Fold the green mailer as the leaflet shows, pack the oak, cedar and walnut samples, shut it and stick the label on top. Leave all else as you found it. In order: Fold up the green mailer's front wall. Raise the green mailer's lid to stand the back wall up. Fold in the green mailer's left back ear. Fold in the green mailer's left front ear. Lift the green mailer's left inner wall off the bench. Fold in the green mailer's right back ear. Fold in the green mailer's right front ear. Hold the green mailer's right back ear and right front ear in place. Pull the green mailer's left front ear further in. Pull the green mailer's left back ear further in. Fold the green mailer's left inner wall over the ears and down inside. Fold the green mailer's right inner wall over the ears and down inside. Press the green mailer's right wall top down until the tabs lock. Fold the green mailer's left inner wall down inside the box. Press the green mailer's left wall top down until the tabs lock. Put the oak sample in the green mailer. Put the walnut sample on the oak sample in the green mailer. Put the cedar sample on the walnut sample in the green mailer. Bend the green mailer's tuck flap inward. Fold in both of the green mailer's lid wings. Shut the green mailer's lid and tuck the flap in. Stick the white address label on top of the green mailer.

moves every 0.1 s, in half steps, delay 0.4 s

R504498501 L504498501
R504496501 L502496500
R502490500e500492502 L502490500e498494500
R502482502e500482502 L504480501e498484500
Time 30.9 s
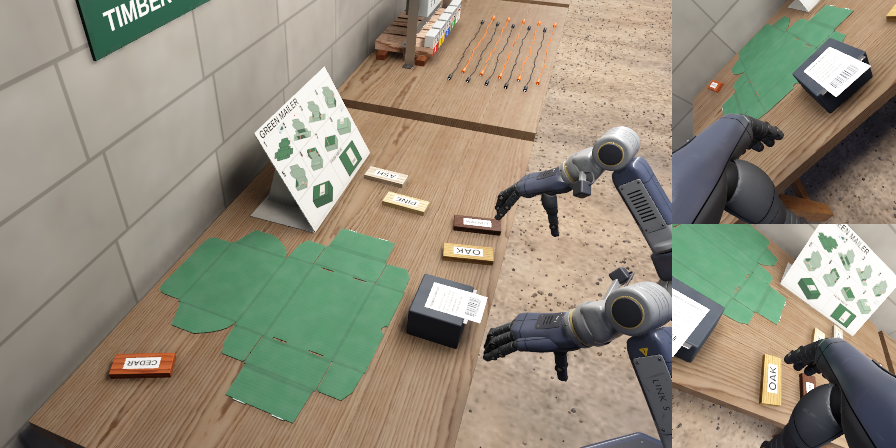C539 R601679476500600500415500552096t515488623i521606624m504606625r487607622l472604602e662680422 L581690396500600500585500448096t515512623i521394624m504394625r488393622l472396602e618681318

R504474503e500474500 L504472501e500474500
R504466501e500468500 L504466501e500466500
R504458501e500460500 L502458500e500460500
R504452501e500454502 L502450500e498456502
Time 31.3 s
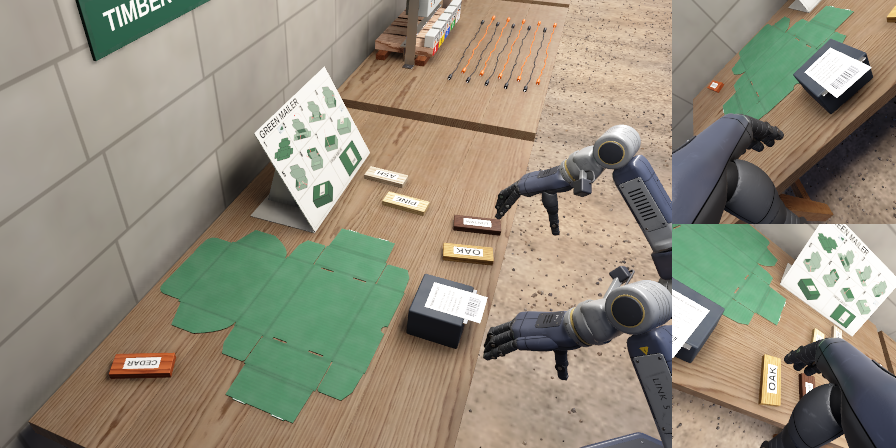C539 R601678475500600500415500552096t515488623i521606624m504606625r487607622l472604602e662679422 L581689396500600500585500448096t515512623i521394624m504394625r488393622l472396602e618680318

R502450500e497454504 L504450501e497456504
R502448500e497454504 L504450503e498454502
R504450501e498454502 L502450502e498454502
R504456501e500456500 L502454500e500456500
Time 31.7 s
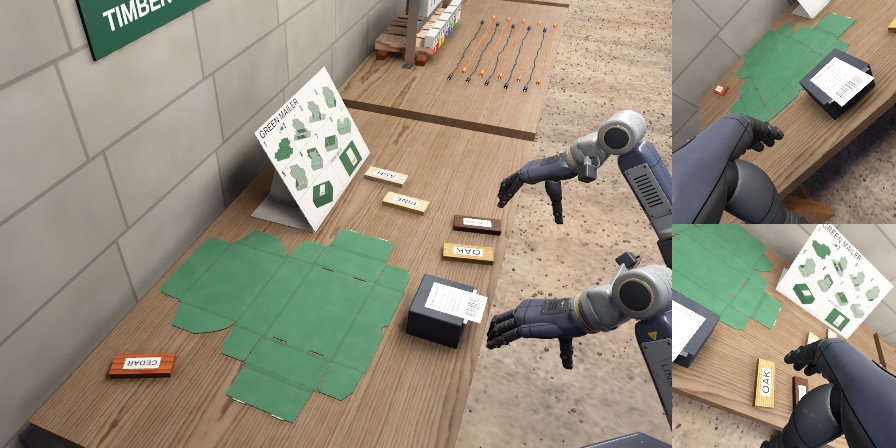C539 R601670476500600500415500552096t515488623i521606624m504606625r487607622l472604602e662671422 L581680396500600500585500448096t515512623i521394624m504394625r488393622l472396602e618673318

R504458501e500458500 L504456501e500460500
R504460501e500462502 L504460501e498462502
R502462500e500464502 L504462501e498466500
R502462500e500464500 L502462500e500464498
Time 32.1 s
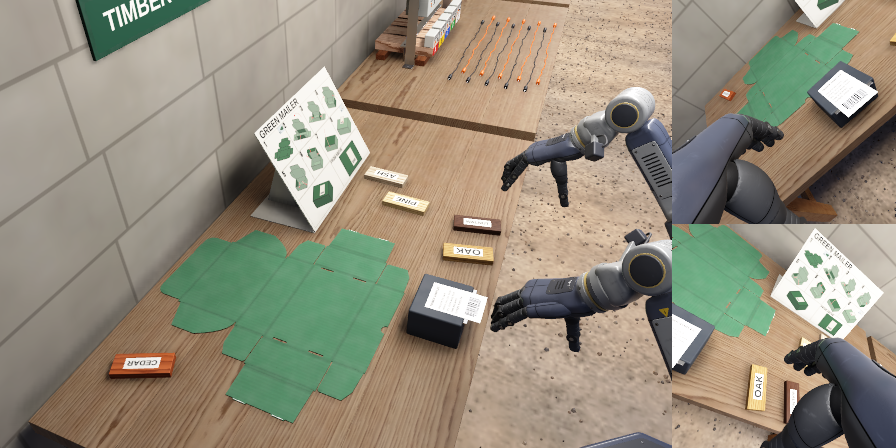C539 R601659476500600500415500552096t515488623i521606624m504606625r487607622l472604602e662661423 L581670396500600500585500448096t515512623i521394624m504394625r488393622l472396602e618662319

R504458501e500460500 L502458500e500460498
R504454501e500456500 L504454501e500456500
R504454501e500456502 L504454501e500456500
R504462501e500462502 L504460501e498462502
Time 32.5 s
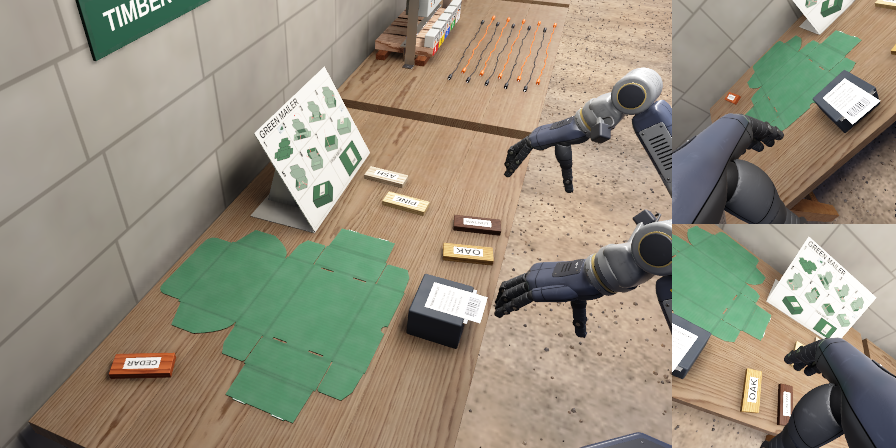C539 R601650476500600500415500552096t515488623i521606624m504606625r487607622l472604602e662652423 L581661396500600500585500448096t515512623i521394624m504394625r488393622l472396602e618654319

R504460503e500462502 L504460501e498462502
R502460502e500460500 L504460501e500462500
R504458501e500460500 L502458500e500460500
R504458499e500460500 L502456500e500460500
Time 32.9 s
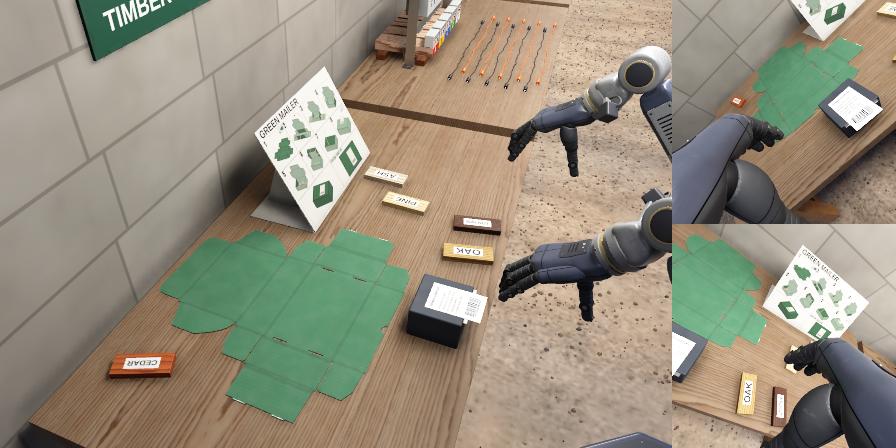C539 R601641475500600500415500552096t515488623i521606624m504606625r487607622l472604602e662643423 L581652396500600500585500448096t515512623i521394624m504394625r488393622l472396602e618644318

R504458501e500462502 L504458501e498462502
R504462501e500464502 L504462501e498466500
R504460503e500462502 L504460503e498462500
R504458501e500458502 L504456501e498460500
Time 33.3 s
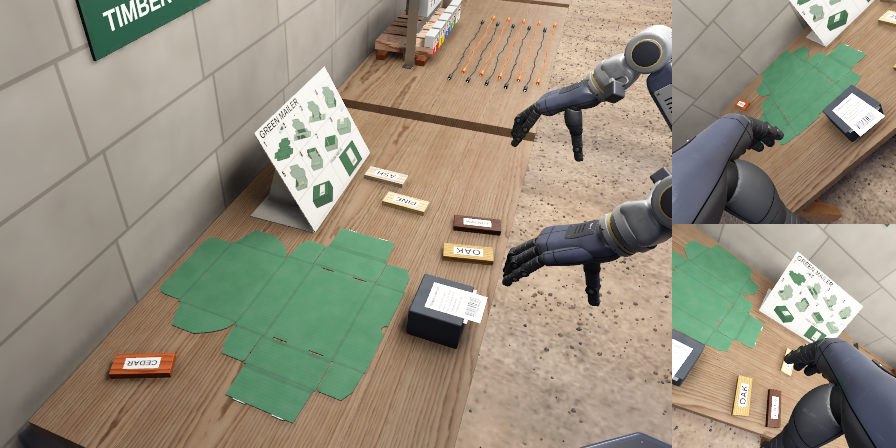C539 R601632476500600500415500552096t515488623i521606624m504606625r487607622l472604602e662634423 L581643396500600500585500448096t515512623i521394624m504394625r488393622l472396602e618636318

R504458501e500458502 L504456501e498460500
R504458501e500458500 L504458501e500460500
R504458501e500460500 L504460501e500460500
R504458501e500460500 L504458501e500460500
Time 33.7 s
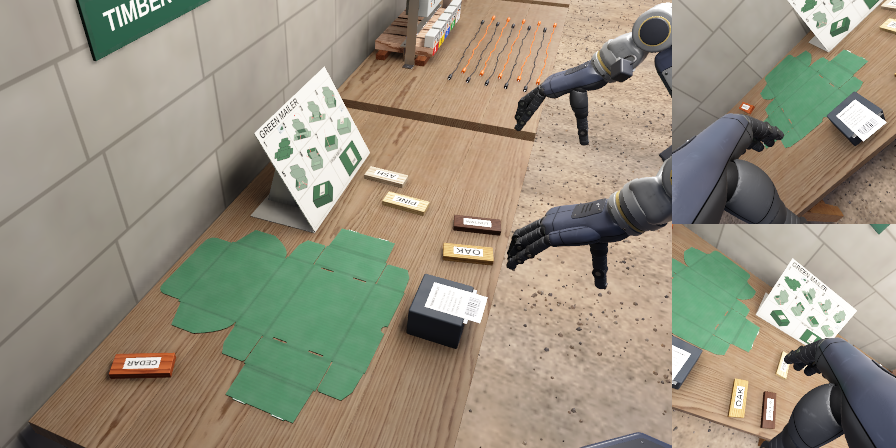C539 R601624476500600500415500552096t515488623i521606624m504606625r487607622l472604602e662626423 L581634396500600500585500448096t515512623i521394624m504394625r488393622l472396602e618627319

R504462501e500462500 L502462500e500462500
R504470501e500466498 L502468500e502466498
R504478503e500476500 L504476501e500474500
R504486503e500486502 L504486501e498486502
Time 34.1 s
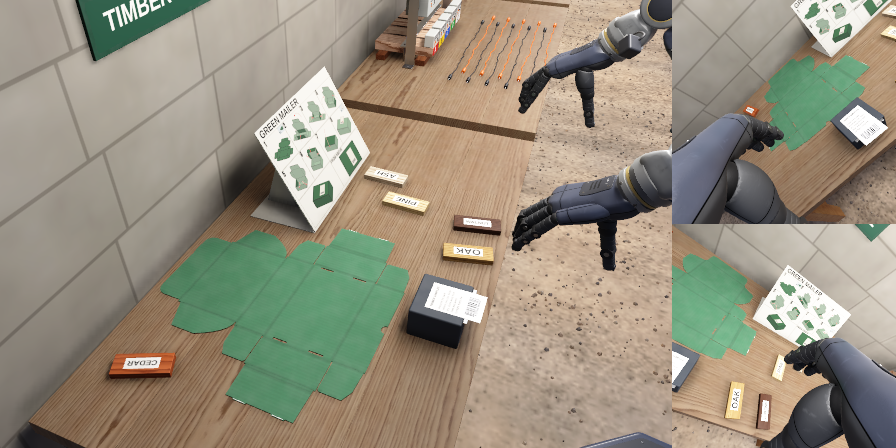C539 R601616476500600500415500552096t515488623i521606624m504606625r487607622l472604602e662617423 L581627396500600500585500448096t515512623i521394624m504394625r488393622l472396602e618618318

L504494503
R502496500
hold
hold
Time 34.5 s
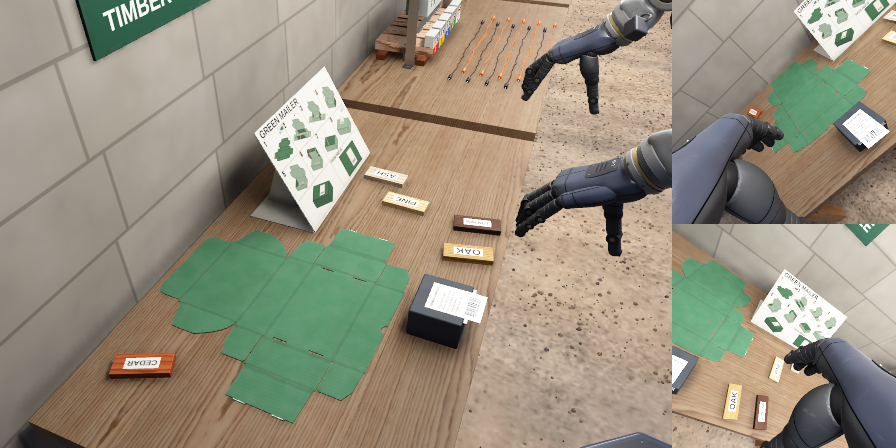C539 R601609476500600500415500552096t515488623i521606624m504606625r487607622l472604602e662609422 L581620396500600500585500448096t515512623i521394624m504394625r488393622l472396602e619611318

hold
Lm500503500
Li498500500m500520498r500513502l500503502
Li496500500m500547483r500540494l502524507
Li495500500m502556459r502561468l506556494
Lm502539454r503551450l507561465
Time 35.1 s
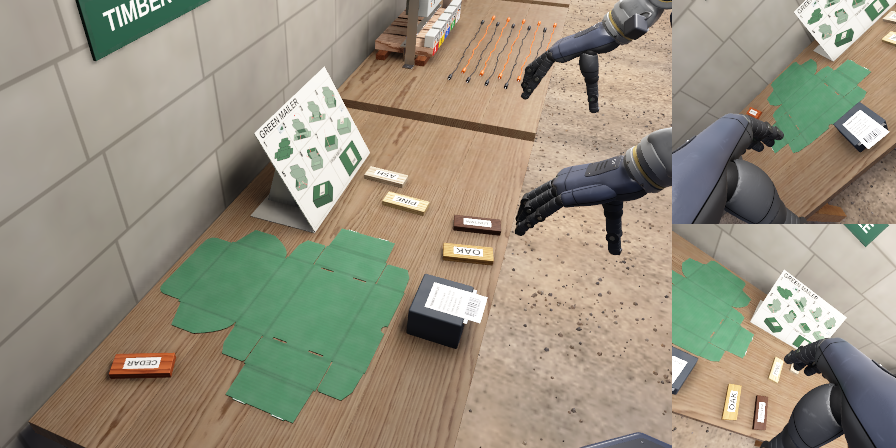C539 R601609476500600500415500552096t515488623i521606624m504606625r487607622l472604602e662609422 L581619396500600500585500448096t515512623i521394624m504394625r488393622l472396602e618610318

Li498500500m502515468r502525457l504538454
Lr501505478l501509465
Lm500500496l500499488
Lr500500495l501499495
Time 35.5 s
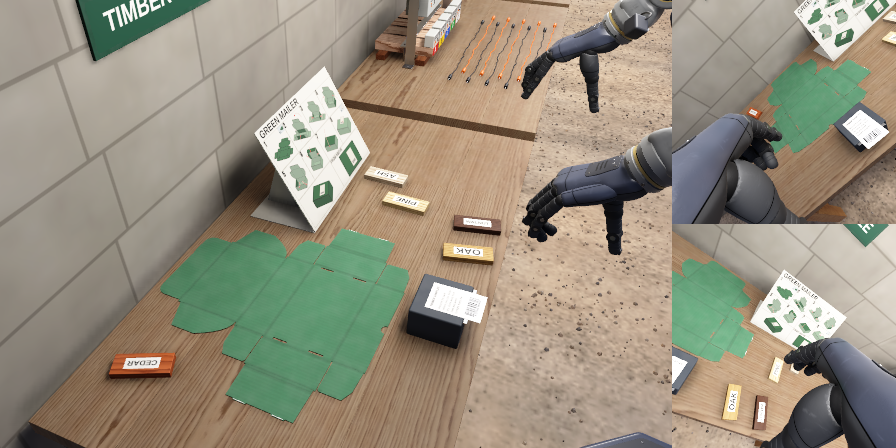C539 R601609476500600500415500552096t515488623i521606624m504606625r487607622l472604602e662609422 L581619396500600500585500448085t515512623i518395624m504430616r487422620l473411608e618610318

R504498503 Lm500500499r500499495
R503494507502500502500
R502486512503500507500e492506513
R501476520504502511500e489512519
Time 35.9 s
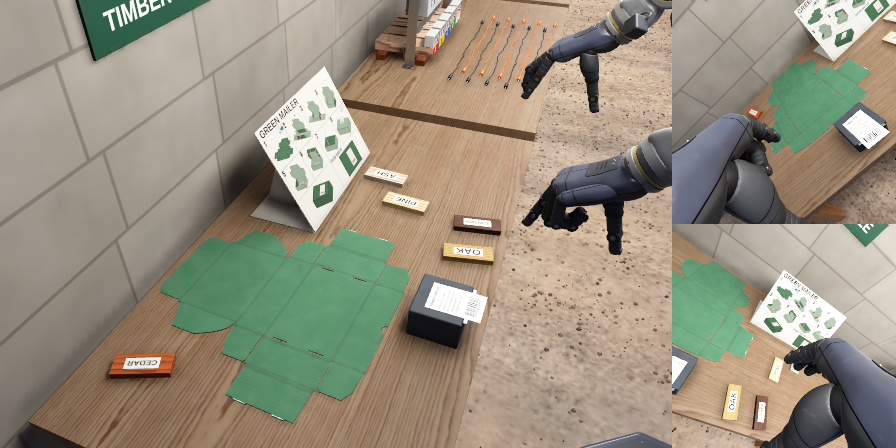C539 R601609476500600500415500552096t515488623i521606624m504606625r487607622l472604602e662609422 L581619396500600500585500448072t515512623i515395624m506456575r490461571l478462562e618610318

R500470528508502513500e486510524
R499460534510500516500e483512532
R500452538513500520500e480514537
R502446541517500523500e479514541
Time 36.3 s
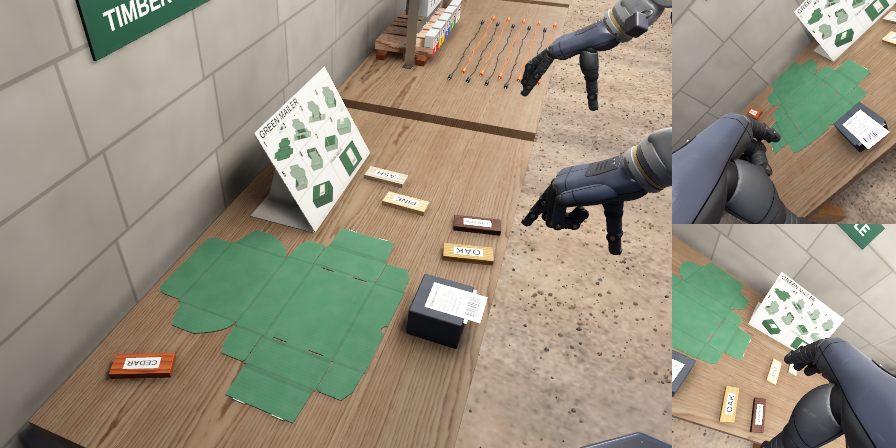C539 R600607477498600501415498552096t515488623i521606624m504606625r487607622l472604602e661609423 L581619396500600500585500448072t515512623i515394624m506456574r490460566l479461560e618610318

R504440539519498523500e480520550 Le500502500
R504434537523498524500e479520559
R505428535529496525500e480520566
R506430527533492523500e483524570 L504498501
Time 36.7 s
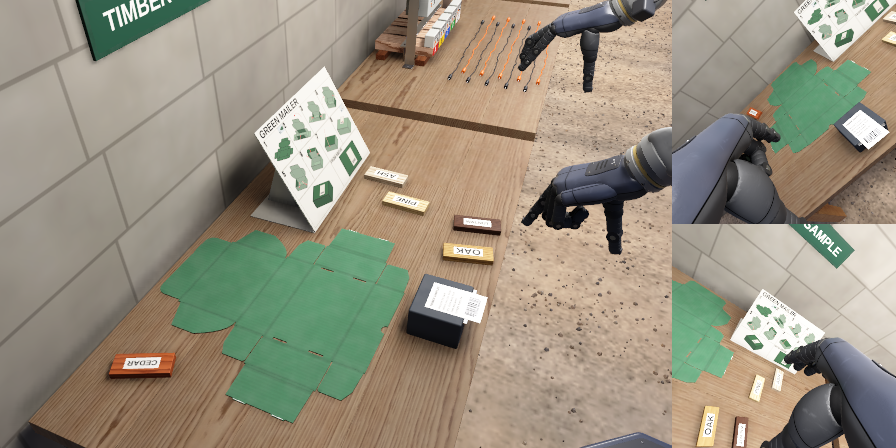C539 R599600483489599507416486552096t515488623i521606624m504606625r487607622l472604602e658612430 L581619396500600500585500448072t515512623i515394624m506456574r490460566l479461560e618610318

R505432517535490520500e486524575
R505436505540486518500e491528582
R503448494543484513500e497532587
R499462482545482507500e502530589
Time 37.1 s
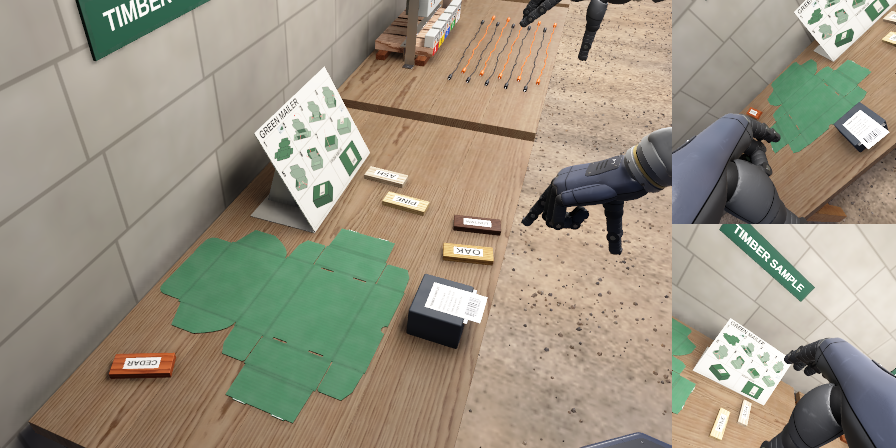C539 R598587492471593523420464547096t515488623i521606624m504606625r487607622l472604602e653616442 L581619396500600500585500448072t515512623i515394624m506456574r490460566l479461560e618610318

R492480470548478501500e508532590
R487502464547474495500e515528589
R484526457546474489500e522526592
R481550455545472483500e529528589
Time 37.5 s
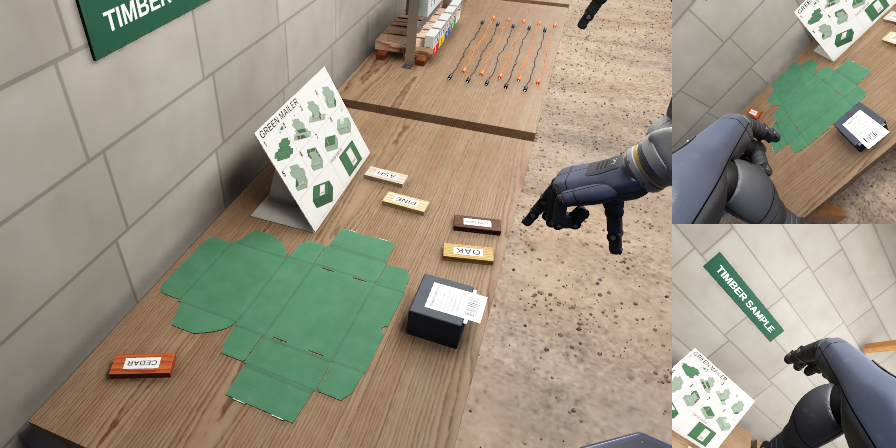C539 R598570495455576547423440522096t515488623i521606624m504606625r487607622l472604602e651622459 L581619396500600500585500448072t515512623i515394624m506456574r490460566l479461560e619610318

R476580460542470474500e535528586
R472608469540468466500e543526588
R472634482532468460500e551526587
R476656496525470457500e558526582
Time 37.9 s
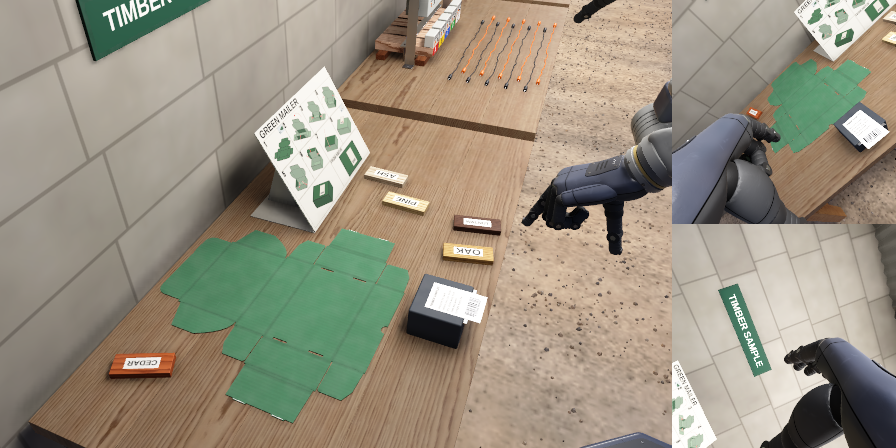C539 R595569489448559561421439491096t515488623i521606624m504606625r487607622l472604602e654628479 L581619396500600500585500448072t515512623i515394624m506456574r490460566l479461560e619610318

R487672506515472454500e563524577
R502682510505474452500e565522567
R515686508491476452500e566522559
R526684502479480454500e563524548
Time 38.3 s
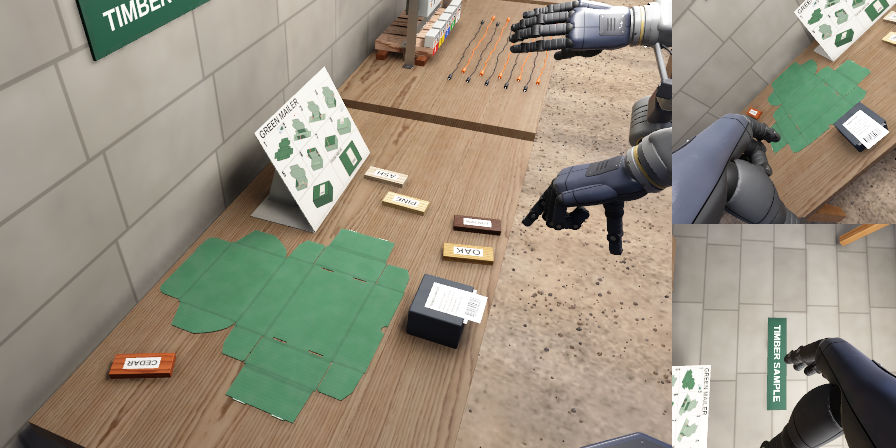C539 R588592480445550567417470453096t515488623i521606624m504606625r487607622l472604602e663633498 L581619396500600500585500448072t515512623i515394624m506456574r490460566l479461560e619610318

R535674493468486457500e559524537
R542660488461492462500e554522529
R547640485459498465500e549520524
R549620485458502469500e544518519
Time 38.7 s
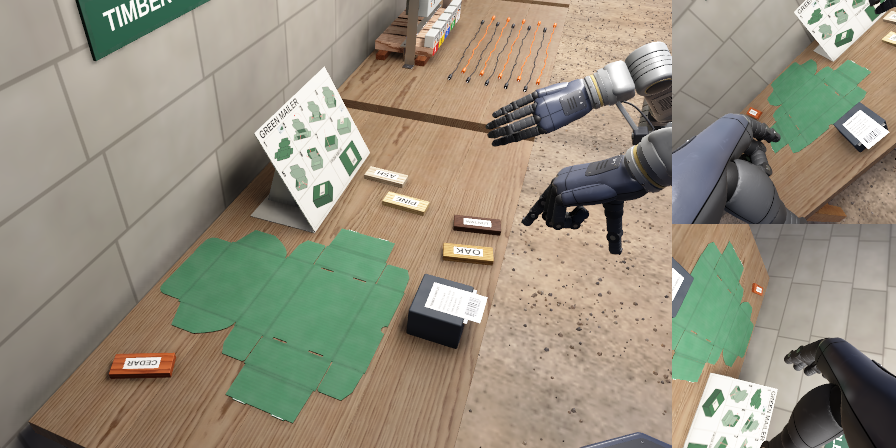C539 R587632481453565560423502436096t515488623i521606624m504606625r487607622l472604602e677638513 L581619396500600500585500448072t515512623i515394624m506456574r490460566l479461560e619610318

R549602485462506474500e540516514
R547586487465508478500e537514512
R540570488469508481500e529510509
R534556489474510484500e523510506
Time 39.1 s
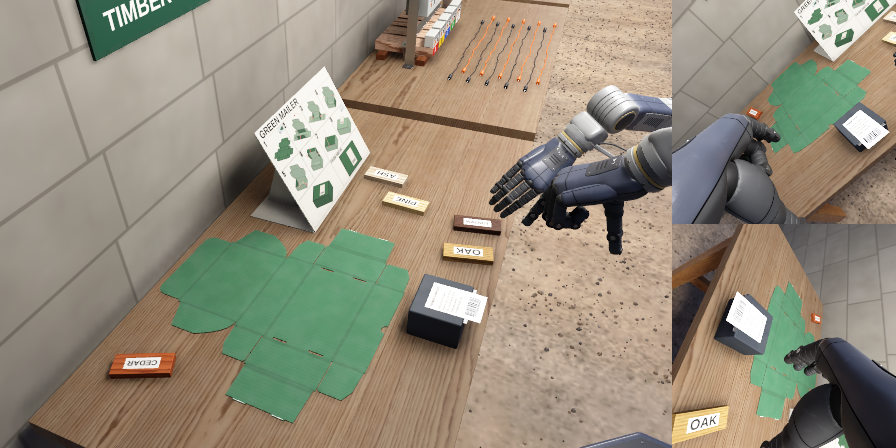C539 R595665479469586540429507430096t515488623i521606624m504606625r487607622l472604602e689643519 L581619396500600500585500448072t515512623i515394624m506456574r490460566l479461560e619610318

R530542490480510487500e518508503
R523530493483508489500e514506502
R515520496489504494500e510504502
R510510500494502497500
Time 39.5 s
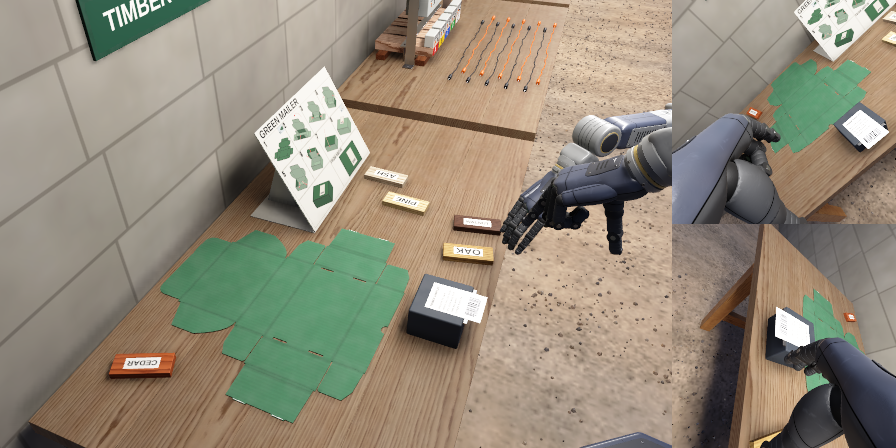C539 R605687475488598515426501432096t515488623i521606624m504606625r487607622l472604602e698646522 L581619396500600500585500448072t515512623i515394624m506456574r490460566l479461560e619610318

hold
hold
hold
hold
